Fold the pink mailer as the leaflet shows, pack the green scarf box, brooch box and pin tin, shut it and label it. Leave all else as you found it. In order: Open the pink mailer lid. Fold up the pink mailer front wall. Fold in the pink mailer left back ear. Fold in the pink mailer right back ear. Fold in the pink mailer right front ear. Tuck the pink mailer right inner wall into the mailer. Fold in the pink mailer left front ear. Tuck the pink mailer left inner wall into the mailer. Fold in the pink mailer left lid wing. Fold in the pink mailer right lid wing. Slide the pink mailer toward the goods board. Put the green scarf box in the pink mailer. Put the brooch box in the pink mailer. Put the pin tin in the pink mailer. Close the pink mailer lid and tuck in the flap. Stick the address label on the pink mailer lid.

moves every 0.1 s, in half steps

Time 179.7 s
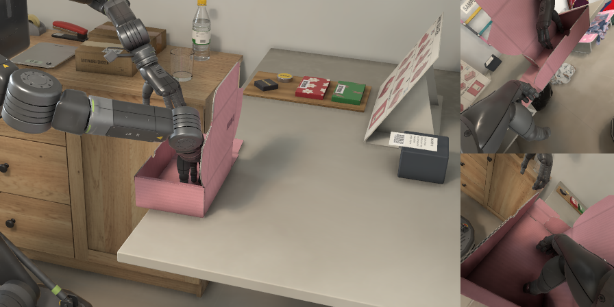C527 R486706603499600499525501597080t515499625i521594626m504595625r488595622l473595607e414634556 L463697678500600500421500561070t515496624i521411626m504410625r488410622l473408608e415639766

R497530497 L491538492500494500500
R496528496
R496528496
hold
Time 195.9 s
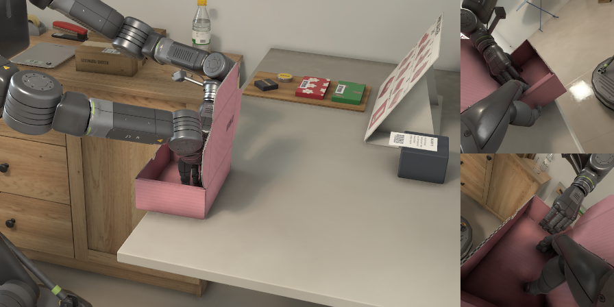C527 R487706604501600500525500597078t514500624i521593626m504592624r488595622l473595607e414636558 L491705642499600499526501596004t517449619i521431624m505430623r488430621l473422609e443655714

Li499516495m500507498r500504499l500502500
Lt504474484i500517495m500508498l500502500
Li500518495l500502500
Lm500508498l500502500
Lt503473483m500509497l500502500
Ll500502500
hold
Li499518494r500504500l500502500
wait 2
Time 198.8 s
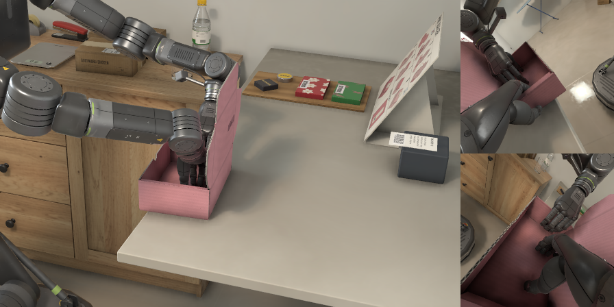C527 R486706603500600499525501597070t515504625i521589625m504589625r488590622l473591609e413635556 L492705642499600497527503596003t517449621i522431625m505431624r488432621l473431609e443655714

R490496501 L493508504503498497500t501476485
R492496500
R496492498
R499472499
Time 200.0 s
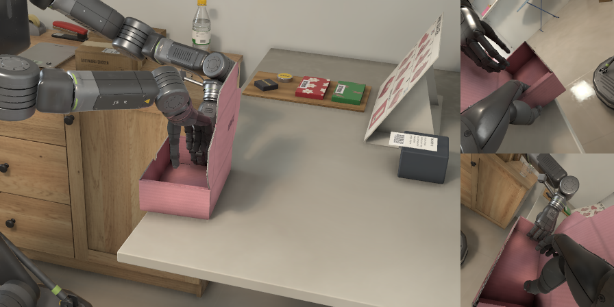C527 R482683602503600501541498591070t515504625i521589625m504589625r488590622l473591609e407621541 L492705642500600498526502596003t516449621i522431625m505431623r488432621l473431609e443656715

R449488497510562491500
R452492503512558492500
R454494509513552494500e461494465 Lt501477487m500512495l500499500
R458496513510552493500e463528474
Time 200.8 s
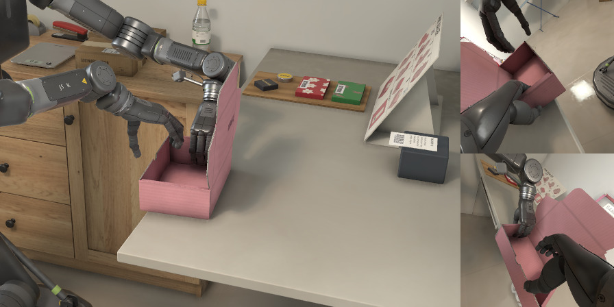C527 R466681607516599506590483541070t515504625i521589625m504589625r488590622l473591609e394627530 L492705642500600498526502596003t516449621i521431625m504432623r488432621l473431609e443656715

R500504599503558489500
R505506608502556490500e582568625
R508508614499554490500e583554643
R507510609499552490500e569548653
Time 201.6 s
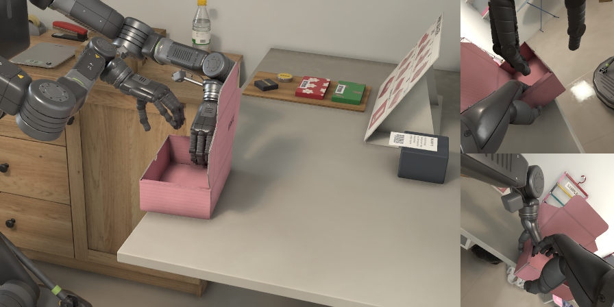C527 R468684643528596492592471475070t515504625i521589625m504589625r488590622l473591609e416647575 L492705642500600498526502596003t516449621i521431625m504431623r488432621l473431609e443656715

R499498499500500500500 L496508501
hold
hold
hold
R496498498
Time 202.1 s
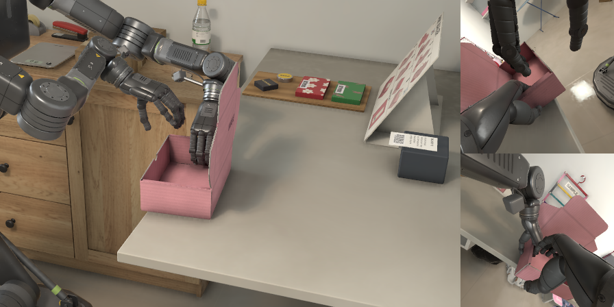C527 R468684643528596492592471475070t515504625i521589625m504589625r488590622l473591609e416647575 L492705642500600498526502596003t516449621i521431625m504432623r488432621l473431609e443656715

R493496498
R492496497
Lm501513494r501505498l500499500
hold
hold
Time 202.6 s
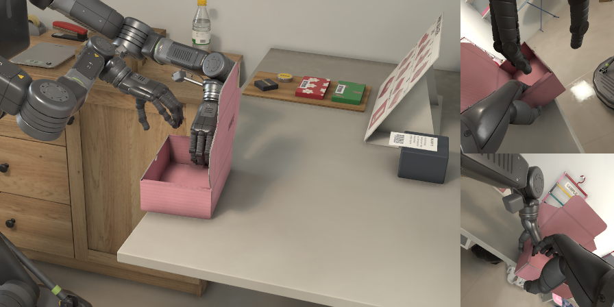C527 R467683643528596492592471475070t515504625i521589625m504589625r488590622l473591609e416647575 L492705642500600498526502596003t516449621i521431625m505432623r488432620l473431609e443656715

R500512494500496500500
R503526489500490500500
R504536486500490500500
R502534490 Ll500501500
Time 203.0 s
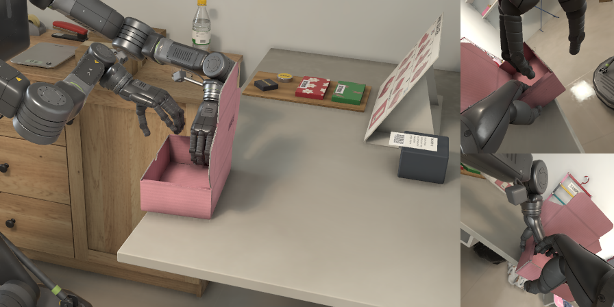C527 R468688642528596493593471479070t515504625i521589625m504589625r488590622l473591609e414648572 L492705642500600498526502596003t516449621i521431625m505432623r488432620l473431609e443656715

R500528494501498499500
R497522497
R496520496e496504496
R497526494
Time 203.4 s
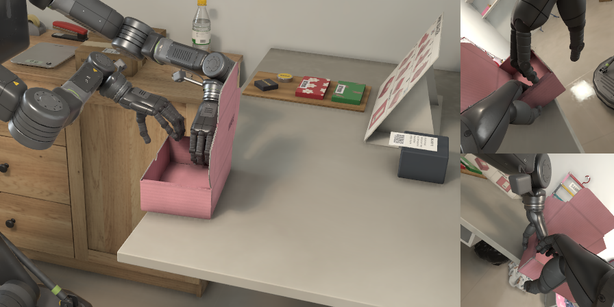C527 R468691641530595495593469480071t515504625i521591625m504589625r488590622l473591609e413650571 L492705642500600498526502596003t516449621i521431625m505432623r488432620l473431609e443656715

R500532492
R500538492i500497501
R501536489i500496502
R502532490i500492502
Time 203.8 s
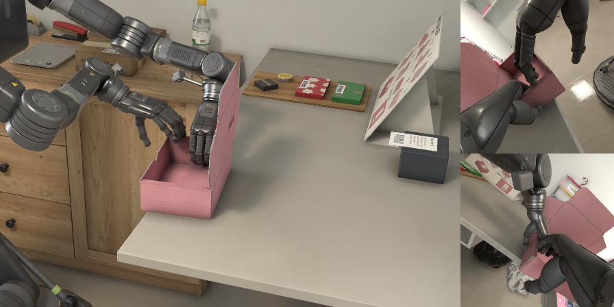C527 R468693641533594495592466481074t515504625i521598624m504589625r488590622l473591609e412651571 L491705642501600498526502597003t516449621i521431625m505432623r488432620l473431609e443656715

Ri500486502
Ri500484502
R500526492i500482502
Ri500480502 L497506500t501488494i499509498m500507497r500502499
Ri499479502 L496502498t499500500i500501500m500501500r500500501
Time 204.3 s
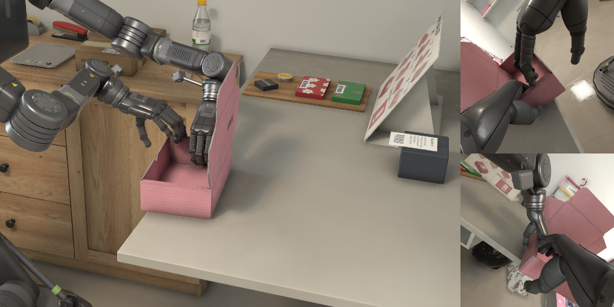C527 R468693641534594495592465481075t515504625i522598624m504589625r488590622l473591609e412651571 L491705642500600498526502597003t516449621i521431625m505431623r488432620l473431609e443656715

Ri499477502 L496500496t500501500i500499500m500499500r500499500l500499500
Ri499476502 L496496493t500501500i501499500m500499500r500498500l500498500
Ri499475501 L497494494t501501500i500498500m500498500r500498500l500497500
Ri499474501 Lt501501499i500497500m500497500r500497500l500496500
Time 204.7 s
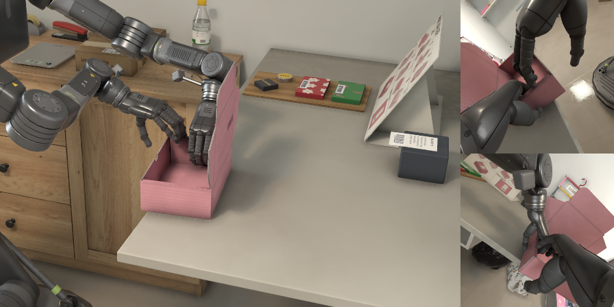C527 R469693641535594495592465480074t515504625i521597625m504589625r488590622l473591609e412651571 L491705642500600499526501596009t515454622i521429625m505430623r488430621l473430609e443656715

Ri499473500 Lt500516501i500491500m500490501r500491501l500492500
Ri500472500 Lt500533501i500486500m500484501r500485501l500488500
R496514493i500471500 Lt500532502m499486502l500491500
R495492494i500470499 Lt500519501i500494500m499493501r499494500
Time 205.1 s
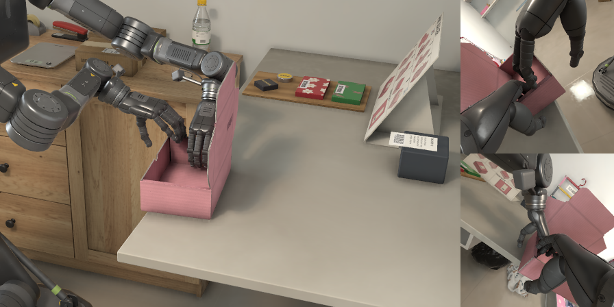C527 R469693641534594495592465480073t515504625i522594625m504589625r488590622l473591609e412651571 L491704642500600499526501596049t516479624i521416625m505415625r488417622l473418609e443656715

R495468488499496514500i499470499e509474486 Li500500501m499500501r499500500l499500500
R494450478498490513500e509462468 Li500502500m500503500r499503500
R500444455499476511500i499494499e497452430 Li500504500m500503500r500504500
R499458423498458513500i500517501e472446385 Li500504500m500503500
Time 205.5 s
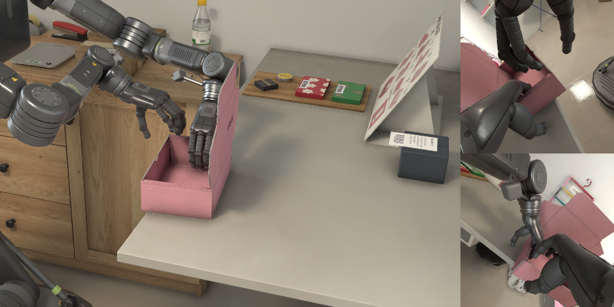C527 R469685637528596496595471487058t515504625i521565624m504589625r488590622l473591609e413645564 L491705642500600498526502596054t515486624i521417625m504416625r487418622l472418609e443655715

R499474397498444515500i500522501e446436355 L496486498i500504500m500503500
R498482389498438515500i500519501e430430359 L497468497m500504500r500501500
R503484395498436515500i500510500e432422381 L497448497i500501500
R508490410496436514500e444418410 L497436500
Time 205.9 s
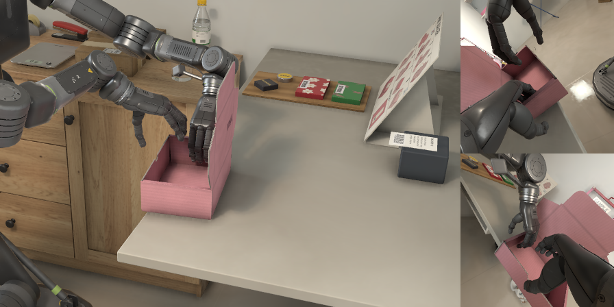C527 R468681617518598503595482526069t515504625i521588626m504589625r488590622l473591609e402631538 L491699641500600499526501596050t515486624i521421625m504420625r487420622l472418609e444654716

R517492429497438511500 L499436501
R524496449495442510500 L500444503
R530500462495446510500 L499456501
R534502472494448508500 L497474500
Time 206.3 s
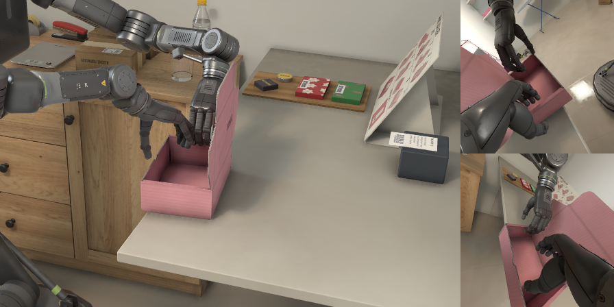C527 R472681606509599505578490562070t515504625i521589625m504589625r488590622l473591609e398617531 L491689641500600499526501596050t515486624i521421625m504421625r487420622l472418609e446651717

R536504481493448507500 L497488500
R538506485493444507500 L497498500
R540510488491440508500
R536522492493442507500
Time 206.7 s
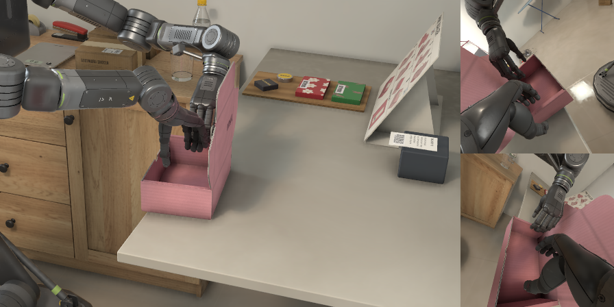C527 R481683602502600502551497586070t515504625i521589625m504589625r488590622l473591609e405620538 L491687641500600499526501596050t515486624i521421625m504421625r487420622l472418609e446650717

R529538496494448505500
R517556498497462503500
R507566499497476500500
R499572501499486499500
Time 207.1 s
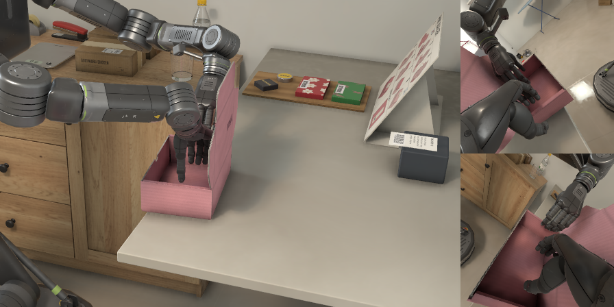C527 R485693601499600500526500597070t515504625i521589625m504589625r488590622l473591609e412628549 L491688641500600499526501596050t515486624i521421625m504421625r487420622l472418609e446650717

R497572503499490499500
R499562501500492500500
R499548501e506522527
R499534501
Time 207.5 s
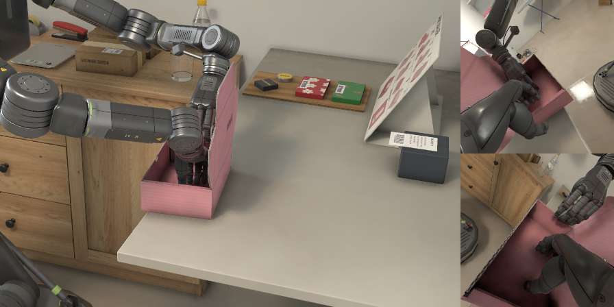C527 R485705602499600500520501598070t515504625i521589625m504589625r488590622l473591609e413636555 L491687641500600499526501596050t515486624i521421625m504421625r487420622l472418609e446650717

R497530500
R497526497499500499500
R496526496t500501500m499502501
hold
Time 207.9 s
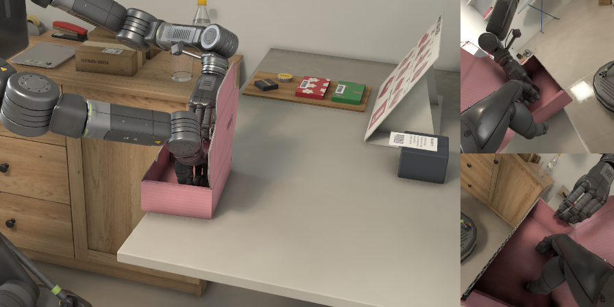C527 R485706602501600500520500598070t515503624i521588625m505588625r488590622l473591609e413636557 L490687641500600499526501596050t515486624i521421625m504421625r487420622l472418609e446650717

Rt500502500m499503501
hold
Ri500502500m499504501 L501492499t500504500i500496500m500496500r500496500l500496500
Rt500503500 L501472501t500510500i500490500m500490500r500490500l500491499
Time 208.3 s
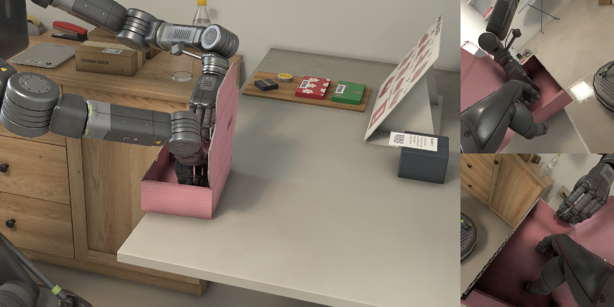C527 R485706602501600501520499598070t515503624i521588625m505588625r488590622l473591609e413636557 L491687641500600499526501596051t515486624i521420625m504420625r487419622l472417609e446650717

Rm498504501 L502456511500494503500t500515500i500486500m500486500r500486500l500488498
Rm498504501 L503456540502478509500m500489500l500491498
Ri499502500 L506468567505462514500l500495498
Rt499503501m499504502 L512480588505452517500t500502500
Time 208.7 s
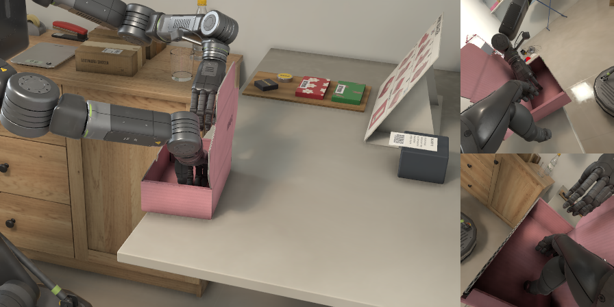C527 R485706602501600501520499598071t515503624i521589625m504590625r488590622l473591609e413636557 L491679648496600500514501599079t515500624i521406625m504406625r487406622l472406607e445648723

Rm499503502 L519486593502448520500
L530488591499448520500
Rt499505500 L544490579498448518500
Ri501499500m500500502 L559490554496448514500
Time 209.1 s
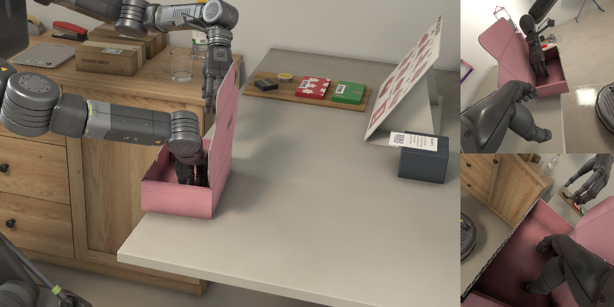C527 R485706602501600500520499598074t516502624i520591625m503591625r488590622l473591609e413636557 L496677666484599495478501598080t515501624i521406625m504406625r487406622l473408608e441646736

L567494526495448510500
Rt498506501 L575494497494446505500e510490491
Rt498507501i500499500m500499502 L569496476494450503500
L542496451496466501500
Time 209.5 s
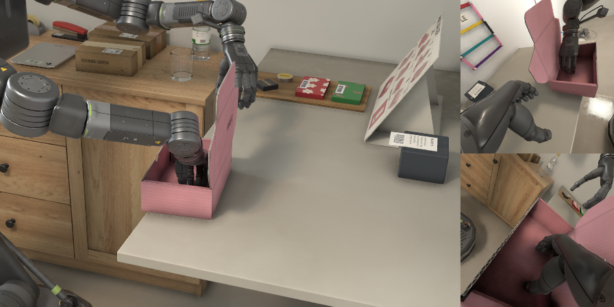C527 R485706602501600501520499598073t516502624i521590625m504592625r488590622l473591609e413636556 L509676668482597485446503584080t515501624i521406625m504406625r487406622l473408608e442645735

Rm500498502 L511498437497484500500
Rt497508500 L492500432500494500500
Rm500497502 L489500443
Rt497508500 L492500464501500499500
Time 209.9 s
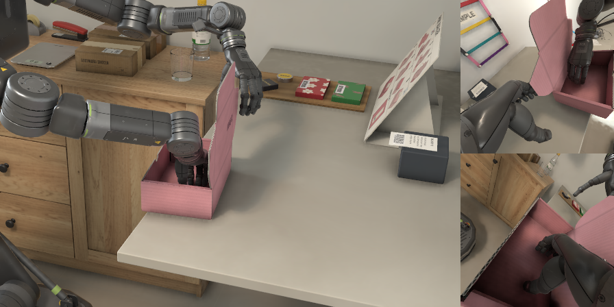C527 R485706602501600501521499598073t516503624i521589625m504592625r488590622l473591609e413636556 L510676656483597483439503579080t515501624i521406625m504406625r487406622l473408608e444646729

Rt497509500m500496501
hold
Rm500495501
Rt496510500m500494501
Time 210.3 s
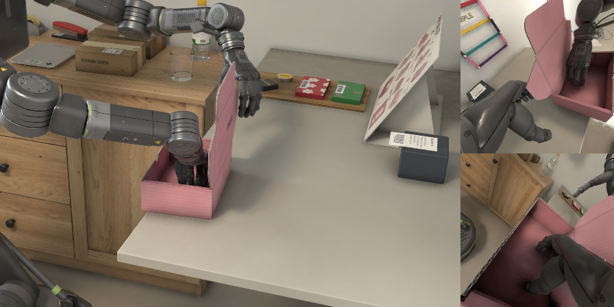C527 R485706602501600501521499598073t516502624i521589625m504592625r488590622l473591609e413636556 L509676654483597483439503579080t515501624i521406625m504406625r487406622l473408608e444646728

hold
hold
Rm500494501 L499500499
hold
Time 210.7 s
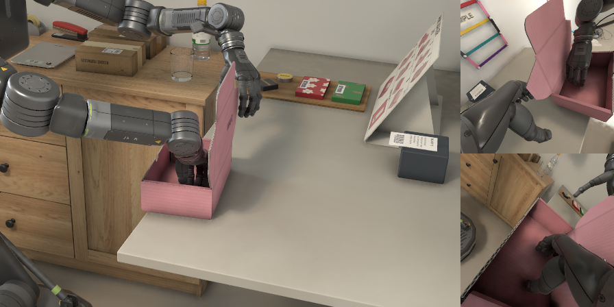C527 R486706603501600500520499598069t514506624i521589625m504591625r488590622l473591609e413636557 L509676655483597483439504579080t515501624i521406625m504406625r487406622l473408608e444646728

Rm500494501
Rt499505500
Rm501494501
Rt500503501m501494502
Rt500501501 L487500498499500499500
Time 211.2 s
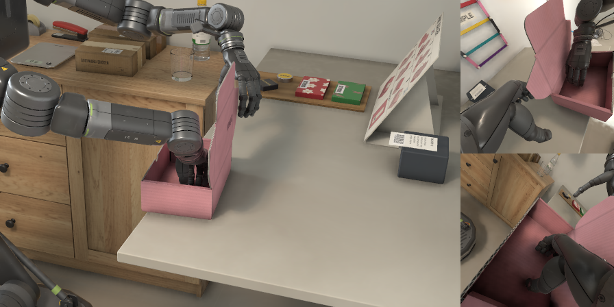C527 R486706603501600500520499598066t514508624i521589625m504590625r488590622l473591609e413636557 L509676655483597483439504579080t515501624i521406625m504406625r487406622l473408608e444646728

Rm500494502 L469502501496500498500
Rt500500501m500494501 L448504499493496495500
Rt500499500 L437504489489492494500
R491528490 L433506474488486489500
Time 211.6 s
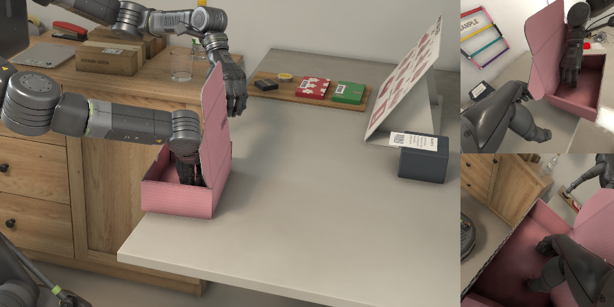C527 R486706603501600500520499598066t514508625i521589625m504588626r488590622l473591609e413636557 L501676655487597478437509577080t515501624i520405625m504406625r487406622l473408608e438650736

Rt501498500 L439506458488482484500
Rm500496501 L448508445488480478500
Rt501498500 L458508433487480471500
Rm500497501 L473512428489476464500i503498500
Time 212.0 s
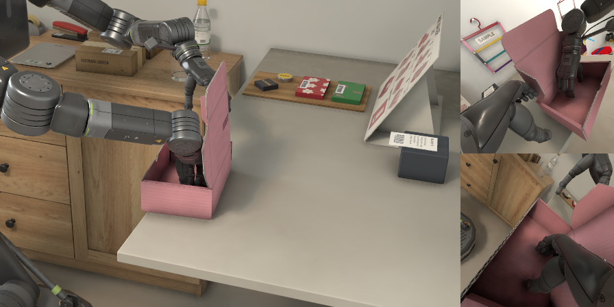C527 R486706603501600500520499598066t514507625i521589625m504588626r488590622l473591609e413636557 L491679644508595470429527565079t515501624i519407625m504406625r487406622l473408608e431657739

Rt502497500 L486512424492472461500
Rt502496500 L501512429495470464500
Rm500497500 L513510437496472469500i502497500
Rm500498500 L515506457498478480500i502497500
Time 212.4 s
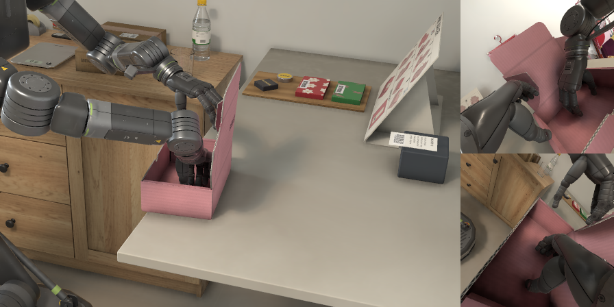C527 R486706603502600500520499598066t514507625i521589625m504588625r488590622l473591609e413636557 L492680632534589470426545550079t515501624i522406626m504407625r487406622l473408608e424671727

Rt503495499 Lm500499500
Rt504494499 L490498498504498502500
Rt504493500 L465498512509502510500i500498499
Rm500498501 L439494519513504518500i499498499
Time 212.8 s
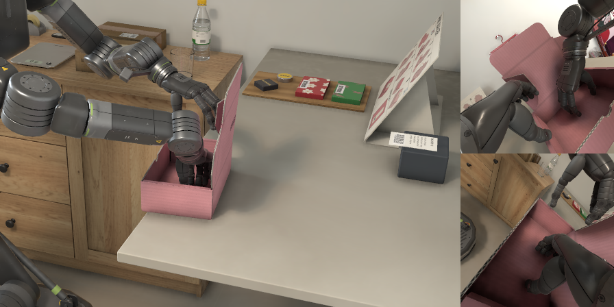C527 R486706603501600500520499598067t514507624i521589625m504588625r488590622l473591609e413636557 L489680633533591474424542550080t515501624i523405625m504406625r487406622l473408608e422673724

Rt504493500 L428494524516504521500
Rt504492500 L426492523516504521500i499499500
Rt504492500 L434494522516504521500i499501500
Rt504494500m500499501 L455496513511502515500i499502500
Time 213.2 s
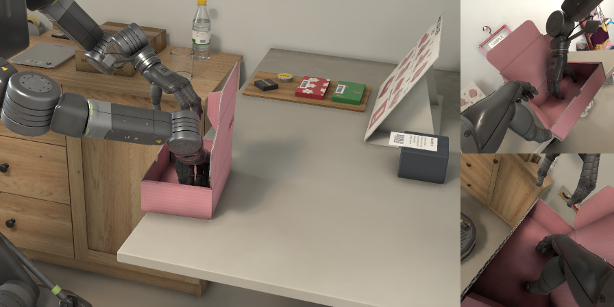C527 R486706603501600500520499598072t516502624i521589625m504589625r488590622l473591609e413636557 L474679638520596482421527555081t515501624i521404625m504406625r487406622l473408608e422671728

L480498507505502509500
Rt503497500
Rt502498500
Rm500499502
Rt502499500
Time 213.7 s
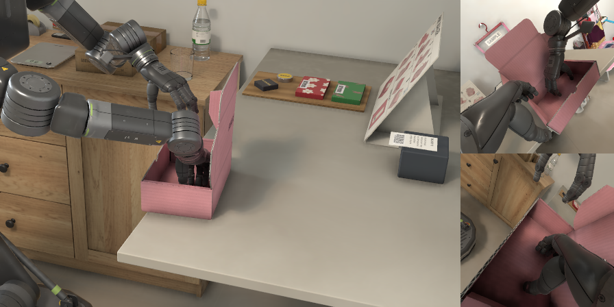C527 R486706603501600500520499598072t516502624i521589625m504589625r488590622l473591609e413636557 L473679639518597483420524556080t515501624i521406625m504406625r487406622l473408608e423671729

R492518488t502495500i500504501m500504502r500505500l500504498
R492490488t502491500i500508500m500508502r500507500l500506497
R492456491t501490500i500506500m500509502
R496418498t498498500m501507501l499505498
